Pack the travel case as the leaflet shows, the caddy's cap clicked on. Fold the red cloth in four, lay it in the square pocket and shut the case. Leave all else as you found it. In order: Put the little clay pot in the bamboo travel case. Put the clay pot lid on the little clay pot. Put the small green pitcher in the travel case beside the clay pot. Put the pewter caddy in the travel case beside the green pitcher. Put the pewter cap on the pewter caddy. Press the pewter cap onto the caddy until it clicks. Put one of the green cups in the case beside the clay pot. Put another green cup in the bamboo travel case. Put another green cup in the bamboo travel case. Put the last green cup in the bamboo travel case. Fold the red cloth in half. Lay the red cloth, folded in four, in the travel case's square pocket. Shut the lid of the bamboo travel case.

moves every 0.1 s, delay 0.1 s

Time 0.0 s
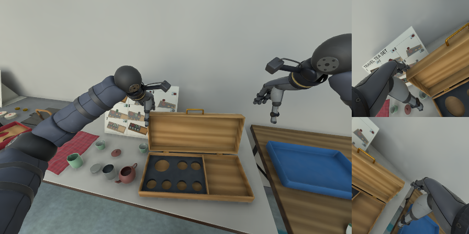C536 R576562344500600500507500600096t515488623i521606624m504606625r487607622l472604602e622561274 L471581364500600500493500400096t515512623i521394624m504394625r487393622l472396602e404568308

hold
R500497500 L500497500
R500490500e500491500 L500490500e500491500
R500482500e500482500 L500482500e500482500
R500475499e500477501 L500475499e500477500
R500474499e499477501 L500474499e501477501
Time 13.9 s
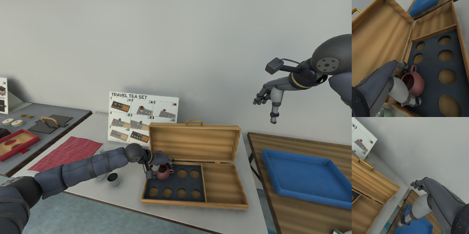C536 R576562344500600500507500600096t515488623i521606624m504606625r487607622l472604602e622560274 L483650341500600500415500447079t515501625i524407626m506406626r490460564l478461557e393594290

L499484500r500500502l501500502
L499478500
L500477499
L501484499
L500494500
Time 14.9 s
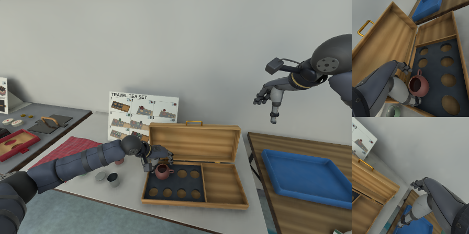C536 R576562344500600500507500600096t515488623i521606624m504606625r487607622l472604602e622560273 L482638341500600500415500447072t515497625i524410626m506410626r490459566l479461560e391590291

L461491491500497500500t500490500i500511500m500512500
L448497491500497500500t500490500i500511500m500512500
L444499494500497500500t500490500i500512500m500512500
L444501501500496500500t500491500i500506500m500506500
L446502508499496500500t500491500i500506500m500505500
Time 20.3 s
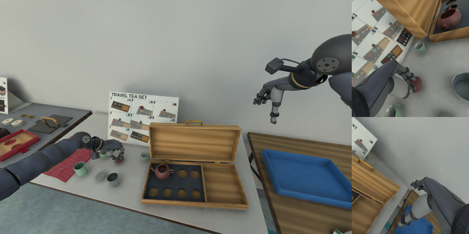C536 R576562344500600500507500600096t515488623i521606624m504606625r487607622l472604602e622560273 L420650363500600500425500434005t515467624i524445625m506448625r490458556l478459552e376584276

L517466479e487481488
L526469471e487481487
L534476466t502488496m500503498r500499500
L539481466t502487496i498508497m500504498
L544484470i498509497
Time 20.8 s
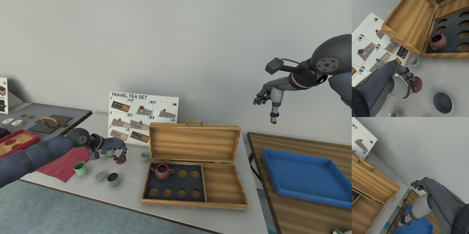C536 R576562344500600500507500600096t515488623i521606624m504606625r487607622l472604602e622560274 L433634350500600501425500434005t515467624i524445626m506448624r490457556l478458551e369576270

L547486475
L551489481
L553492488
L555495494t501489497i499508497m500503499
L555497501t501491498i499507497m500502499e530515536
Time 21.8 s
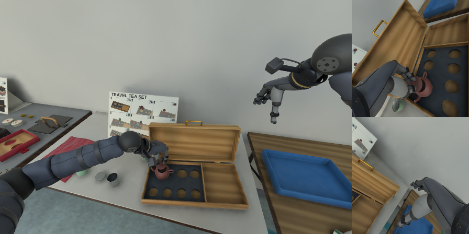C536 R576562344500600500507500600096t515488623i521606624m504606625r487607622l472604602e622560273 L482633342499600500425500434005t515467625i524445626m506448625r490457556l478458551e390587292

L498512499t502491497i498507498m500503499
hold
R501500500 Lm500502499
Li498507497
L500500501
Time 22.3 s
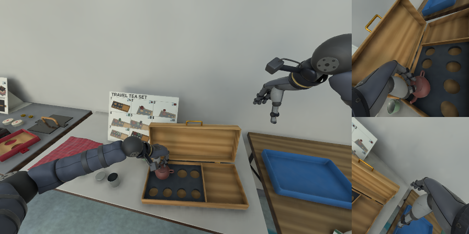C536 R576562344500600500507500600096t515488623i521606624m504606625r487607622l472604602e622560274 L482638342500600500425500434006t515467624i524445626m506448625r490457556l478458551e391590291

L499501502
L500503502
L500505501
L500506500
L500506500
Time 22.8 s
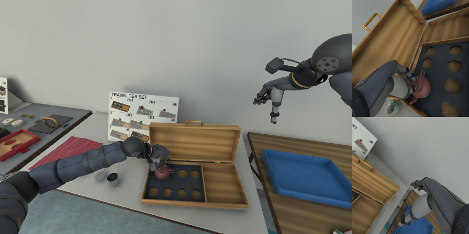C536 R576562344500600500507500600096t515488623i521606624m504606625r487607622l472604602e622560274 L482639342500600500425500434006t515467624i524445626m506448624r490457556l478458551e392591291

L500505500
L500505500
L500505500
L500500500t502488497m499502499
Lt502487496
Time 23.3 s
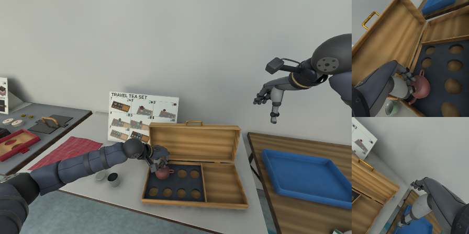C536 R576562344500600500507500600096t515488623i521606624m504606625r487607622l472604602e622560274 L483641343500600501425501434006t515468625i524446625m506449624r490457556l478458551e392592292

Li498507497m500503499
hold
Lt502488497i498508497
hold
Lt501491498i499506498m500502499
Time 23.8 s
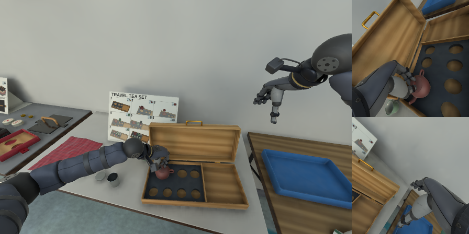C536 R576562344500600500507500600096t515488623i521606624m504606625r487607622l472604602e622560274 L483640343500600500425500434005t515467624i524445625m506448625r490457556l478458551e392591291

Lt500497499i500502499m500501499
Lt500501500i500499500m500499500
Lt500502500i500497500m500498500
Lt500503500i500496500m500496500
Lt500504499i500495500m500495500
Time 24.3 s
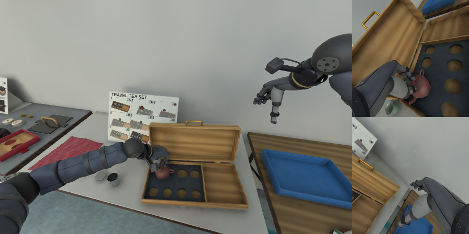C536 R576562344500600500507500600096t515488623i521606624m504606625r487607622l472604602e622560274 L483640343500600500425500434009t515469625i524443625m506447624r490457556l478458551e392591291

Lt500511500i500486500m500483501r500502503l501502502
Lt500518500i500480500m500479501r500503504l501503503
Lt500519500i500479500m500478501r500501505l500501504
Lt500511500m500484500r500501503l500501503
Lr500500502
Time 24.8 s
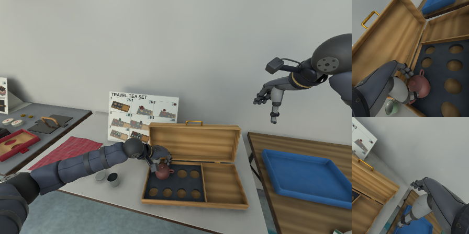C536 R576562344500600500507500600096t515488623i521606624m504606625r487607622l472604602e622560274 L483641343500600500425500434051t515488625i524420626m507423626r490459560l478460555e392591291

Lr500500502l500500502
Lr500500502l500500502
Lr500500502
Lr500500502l501500502
Lr500500502
L499498499r500500502l501500502
L499491499
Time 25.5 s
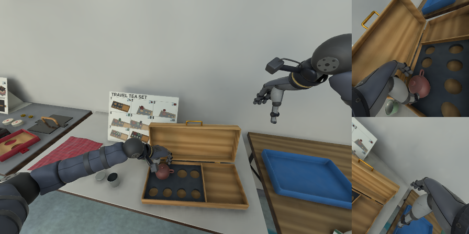C536 R576562344500600500507500600096t515488623i521606624m504606625r487607622l472604602e622560274 L483640343500600500425500434058t515490625i524417625m507417625r490459565l479461559e392591291

L498485500l500500501
L489485501500501500500
L476488501500502500500
L461492501500503500500
L450496501500503500500
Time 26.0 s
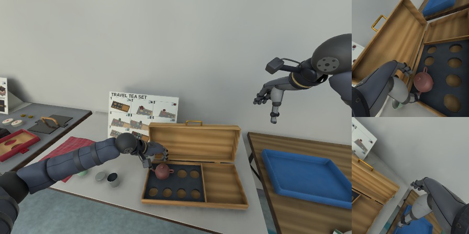C536 R576562344500600500507500600096t515488623i521606624m504606625r487607622l472604602e622560274 L475634343500600501424500436058t515490625i524417625m507416625r490459565l479461560e388588290

L445497501500504500500
L445497502500504500500
L445498502499504500500
L445499502499504500500
L445499502500504500500
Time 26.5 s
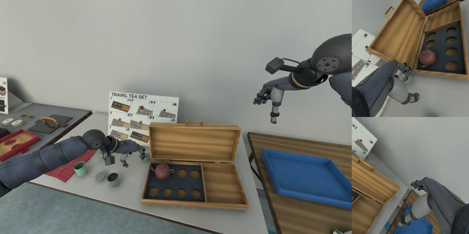C536 R576562344500600500507500600096t515488623i521606624m504606625r487607622l472604602e622560274 L447633344500600500419500441058t515490625i524417625m507416625r490459565l479461560e373579275

L445499501500504500500
L445499501500504500500
L445499502500504500500
L445500502500504501500
L446500502500504501500e495491491
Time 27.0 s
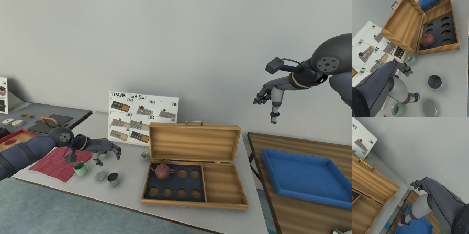C536 R576562344500600500507500600096t515488623i521606624m504606625r487607622l472604602e622560274 L418632345501600500415501447058t515490625i524417625m507416625r490459565l479461560e366573264

L446501501500505500500e497493494
L445501502500504500500e499498499
L447504501500504501500e500500501
L451506501500504501500
L462507501500503500500
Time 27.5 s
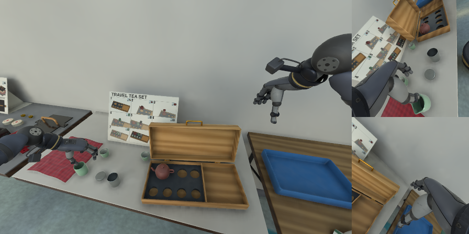C536 R576562344500600500507500600096t515488623i521606624m504606625r487607622l472604602e622560274 L389633346500600500412500453058t515490625i524417625m507416625r490459565l479461560e364570261

L474509501500502500500
L486506500
L495502500
hold
hold
L501508500
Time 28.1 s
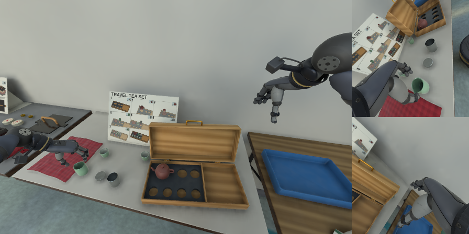C536 R576562344500600500507500600096t515488623i521606624m504606625r487607622l472604602e622560274 L379636347500600501410500456058t515490625i524417625m507416625r490459565l479461560e365572263

L500516500
L500521499
L500520499
L501517500
L500514500
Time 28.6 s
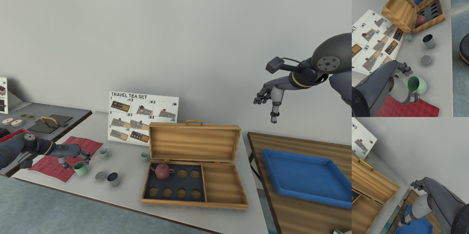C536 R576562344500600500507500600096t515488623i521606624m504606625r487607622l472604602e622560274 L379643347500600500410500455058t515490625i524417625m507416625r490459565l479461560e366575264

L499508500
hold
hold
hold
Lt500495500i500505500m500505500
hold
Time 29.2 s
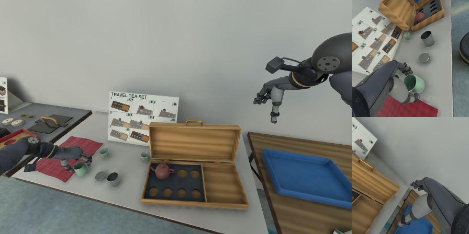C536 R576562344500600500507500600096t515488623i521606624m504606625r487607622l472604602e622560274 L379647347500600501410500456058t515490625i524417625m507417625r490459565l479461560e367577265

Li500505500m500505500
Lt500496500i500505500m500505500
Lt500496500i500505500m500505500
Lt500496500i500505500m500505500
Lt500501500i500501500m500505500
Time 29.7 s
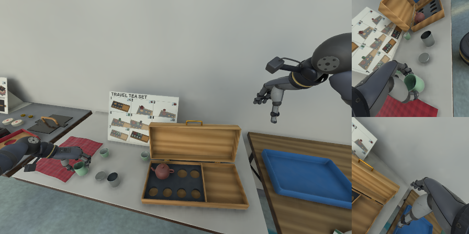C536 R576562344500600500507500600096t515488623i521606624m504606625r487607622l472604602e622560274 L379647347500600501410500456044t515484625i524425626m507425626r490459565l479461560e367577265

Lt500496499i499502499m500502499
Lt501490498i499504499m500503498r500500498l500500498
Lt501483497i499507499m500504498r500500497l501500497
Lm500506498
Li499508499m499507499r500500497l501499497
Lr500500497
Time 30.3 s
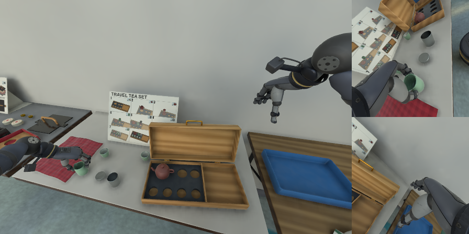C536 R576562344500600500507500600096t515488623i521606624m504606625r487607622l472604602e622560274 L379647347500600501410500455042t515482624i524426625m507425625r490459563l479461557e367577265

Ll500500498
Lm500507498r500500497l500500498
hold
Lr500499497l500499498
hold
L501494500
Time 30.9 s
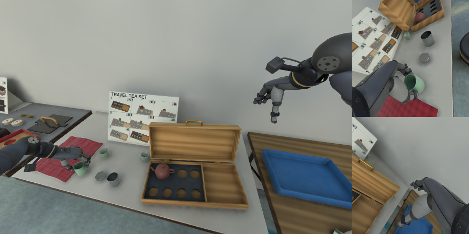C536 R576562344500600500507500600096t515488623i521606624m504606625r487607622l472604602e622560274 L379647347500600501410500456041t515482624i523426625m506426625r491459558l479460553e367577265

L501485500r499499498l500499498
L501473500500499500500
L503463499500497500500
L515461499500492500500
L532467499500486500500
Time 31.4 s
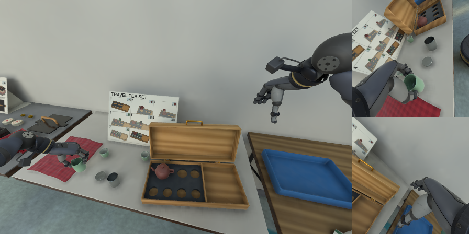C536 R576562344500600500507500600096t515488623i521606624m504606625r487607622l472604602e622560274 L380637347500600501411500454041t515482624i523426625m506426625r490458556l478459551e365573262

L545475498499482500500
L551482498500481500500
L553487498500480499500
L554490498500480499500
L554492498500480499500e502498508
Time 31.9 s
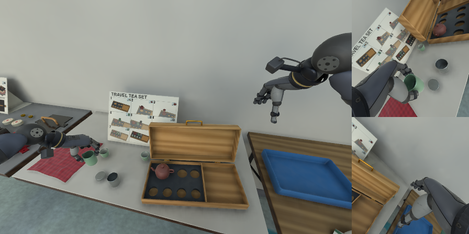C536 R576562344500600500507500600096t515488623i521606624m504606625r487607622l472604602e622560274 L402625346499600500430500429041t515482624i523426625m506426625r490458556l478459551e362566255

L554494498500480499500e505504515
L554495498500480499500
L554497498500480499500
L554496499500480500500t500486498r500499500
L553497499500480500500
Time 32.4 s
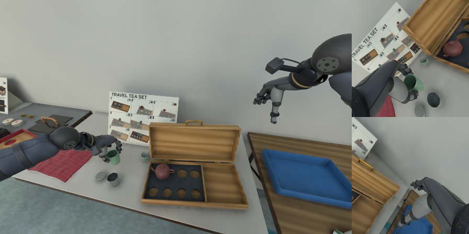C536 R576562344500600500507500600096t515488623i521606624m504606625r487607622l472604602e622560274 L431622344500600500459500409041t515482624i523426625m506426625r490458556l478459551e365570264

L553498499500480500500
L554499499500480500500
L555499499500480500500e545523549
L554501498500480500500e552520547
L554502499500480500500e558520543
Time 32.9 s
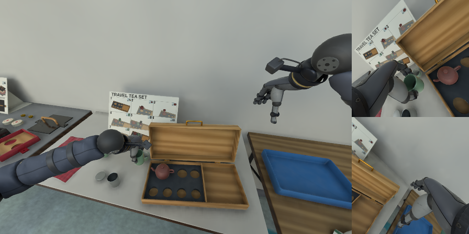C536 R576562344500600500507500600096t515488623i521606624m504606625r487607622l472604602e622560274 L459621343500600500494500400041t514483624i523426625m506426625r490457556l478459551e383583287

L554503498500480500500e564519538
L554504498500480500500e567515532
L554505498500481500500e569512526
L553508498500481500500e569511518
L553511498500481500500e566499516
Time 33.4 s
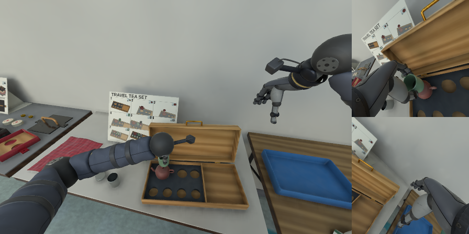C536 R576562344500600500507500600096t515488623i521606624m504606625r487607622l472604602e622560274 L488623342500600500530500405041t514483624i523426625m506426625r490457556l478459551e417592305

L544519497500484500500e552487514
L527530498500489500500e531488509
L512535500500493500500e514493504
L503531500e505499501
L499519500
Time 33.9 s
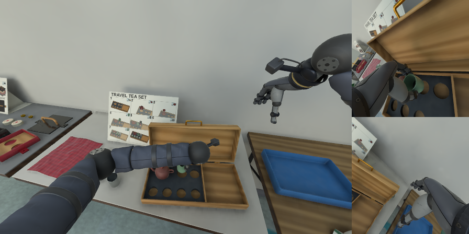C536 R576562344500600500507500600096t515488623i521606624m504606625r487607622l472604602e622560274 L506636341499600500553500415041t514483624i523426625m506426625r490457556l478459551e440589311

L499509499
L500501500
hold
hold
hold
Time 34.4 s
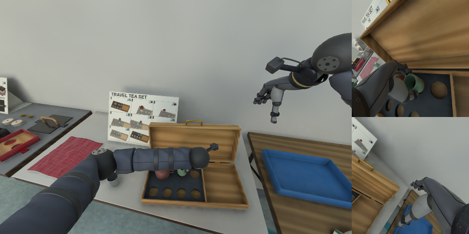C536 R576562344500600500507500600096t515488623i521606624m504606625r487607622l472604602e622560274 L507641341500600500553500415041t514483624i523426625m506426625r490457556l478459551e440590310

hold
L500501500
L500503499
L500504499
L500504500
L500504500
L500505499
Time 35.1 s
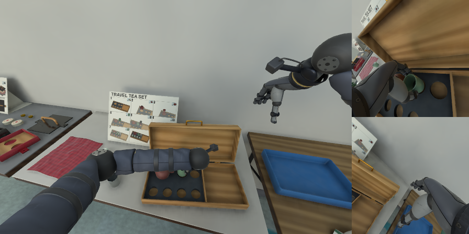C536 R576562344500600500507500600096t515488623i521606624m504606625r487607622l472604602e622560274 L507642341500600500553500415041t514483624i523426625m506426625r490457556l478459551e440591310

L500505499
L499505500
L499504500
L500504500
L500504500
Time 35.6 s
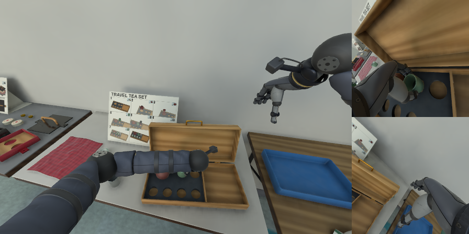C536 R576562344500600500507500600096t515488623i521606624m504606625r487607622l472604602e622560274 L506645341500600500553500415041t514483624i523426625m506426625r490457556l478459551e440592310

L500504500
L500503500
L500500500
hold
hold
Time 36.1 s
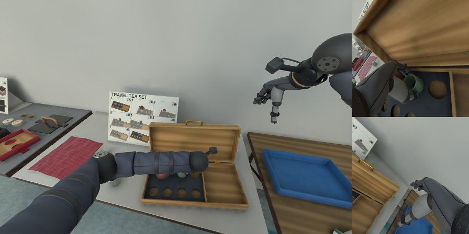C536 R576562344500600500507500600096t515488623i521606624m504606625r487607622l472604602e622560274 L507646341500600500553500415041t514483624i523426625m506426625r490457556l478459551e440593310

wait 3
Lt502486498m500506499
Lt501493499i500503499m500503499
Lt500501500i500499500m500499500
Lt500502500i500498500m500498500
Lt500503500i500497500m500497500
Lt500503500i500496500m500496500
Lt500506500i500493500m500494500r500501502l500501501
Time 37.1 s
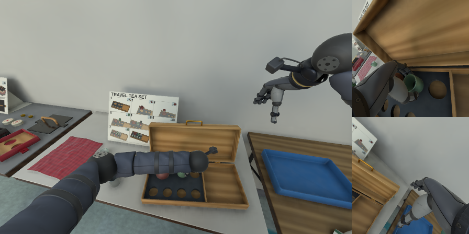C536 R576562344500600500507500600096t515488623i521606624m504606625r487607622l472604602e622560274 L507646341500600500553500415047t514485624i524424625m506423625r490457556l478459551e440593309

Lt500504500m500495500r500501504l500501503
Lt501502500r500503505l501503504
Lm500498500r500501506l501501506
Ll500500504
Lr500500504l500500503
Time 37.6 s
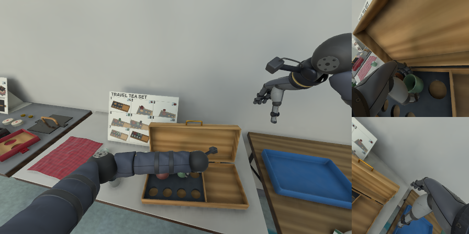C536 R576562344500600500507500600096t515488623i521606624m504606625r487607622l472604602e622560274 L507646341500600500553500415057t515489624i524418625m506418625r490460562l479461556e440593309

Ll500500502
L500495500r500500502
L500486500l501500501
L499476500r500500501
L497468499500501500500e495478509
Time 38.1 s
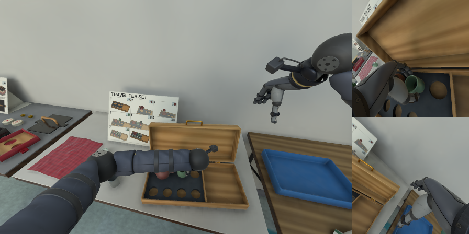C536 R576562344500600500507500600096t515488623i521606624m504606625r487607622l472604602e622560274 L507642341500600500553500415057t515489624i524418625m506417625r490459565l479461559e440592310

L483470497500506500500e478464512
L463478495500512500500e453463507
L448487494499516500500e436474496
L444491493499517500500e431483486
L444494493500517500500e431487477
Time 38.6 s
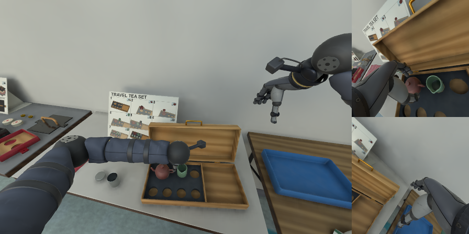C536 R576562344500600500507500600096t515488623i521606624m504606625r487607622l472604602e622560274 L490630339500600500537500407057t515489624i524418625m506417625r490460566l479461559e423577313

L445495493500517500500
L445496493500517500500
L444497493500517500500
L443498493499517500500
L443499493500517500500
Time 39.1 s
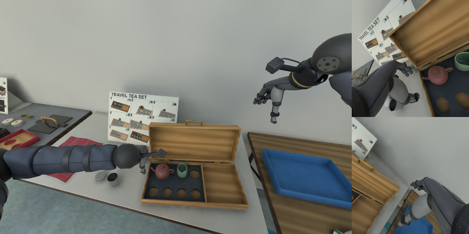C536 R576562344500600500507500600096t515488623i521606624m504606625r487607622l472604602e622560274 L461628336500600500506500400057t515489624i524418625m506417625r490460566l479461559e387571295

L444501493500517500500
L444503493500517500500
L447506494500517500500
L451511494500516500500
L465517496500512500500
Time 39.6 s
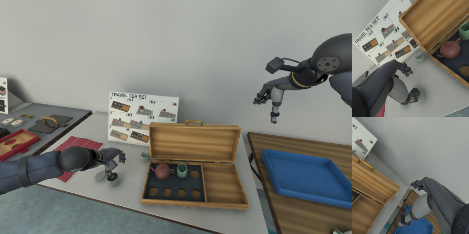C536 R576562344500600500507500600096t515488623i521606624m504606625r487607622l472604602e622560274 L432630333500600500475500403057t515489624i524418625m506417625r490460566l479461559e364563263

L484522499
L498519500
L501510500
hold
hold
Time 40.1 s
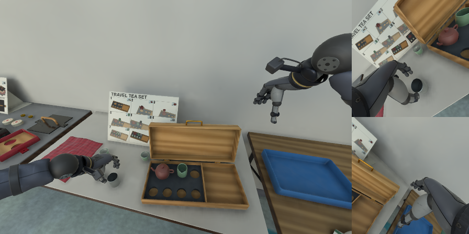C536 R576562344500600500507500600096t515488623i521606624m504606625r487607622l472604602e622560273 L425638332500600500468500405057t515489624i524418625m506417625r490460566l479461559e362563256

hold
hold
L501500501
L501499501
L500499501
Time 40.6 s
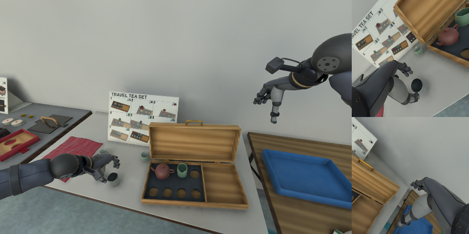C536 R576562344500600500507500600096t515488623i521606624m504606625r487607622l472604602e622560274 L425638332500600500468500405057t515489624i524418625m506417625r490460566l479461559e362563256

hold
hold
L500501500
L500508500
L500515500
L500518500
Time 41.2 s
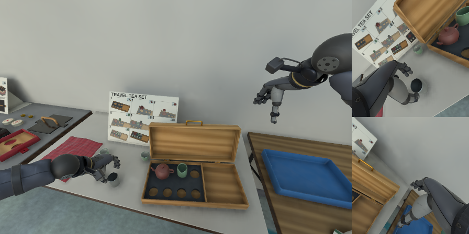C536 R576562344500600500507500600096t515488623i521606624m504606625r487607622l472604602e622560274 L425640332500600500468500405057t515489624i524418625m506417625r490460566l479461559e362563257

L499518500
L500516500
L500513499
L500507500
hold
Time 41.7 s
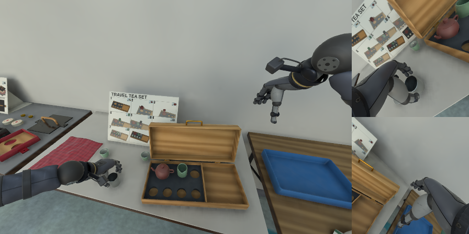C536 R576562344500600500507500600096t515488623i521606624m504606625r487607622l472604602e622560274 L425648332500600500468500405057t515489624i524418625m506417625r490460566l479461559e363566259

L500500500
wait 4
L499500499
hold
hold
hold
Lt500495500i500505500m500505500
hold
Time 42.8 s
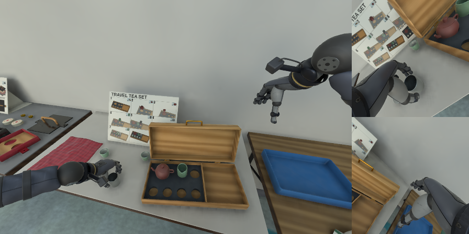C536 R576562344500600500507500600096t515488623i521606624m504606625r487607622l472604602e622560274 L425648332500600500468500405057t515489624i524418625m506417625r490460566l479461559e363566259

Lt500495500i500505500
Lt500496500i500505500m500505500
Lt500496500i500505500m500505500
Lt500496500i500505500
Lt500501500i500499500m500505500
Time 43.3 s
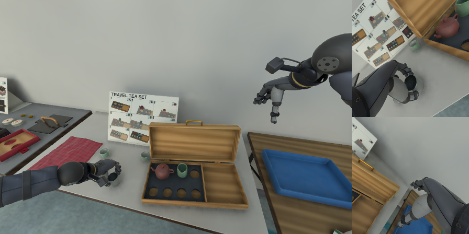C536 R576562344500600500507500600096t515488623i521606624m504606625r487607622l472604602e622560274 L425648332500600500468500405044t515483624i524425625m506425625r490460566l479461559e363566259

Lt500500499i500501500m501500500
Lt500494499i500503499m500502499r500500499
Lt501487498i500506499m500503499r500500497l500500498
Lt501484498i499507499m499506498
Lr500500497l501500497
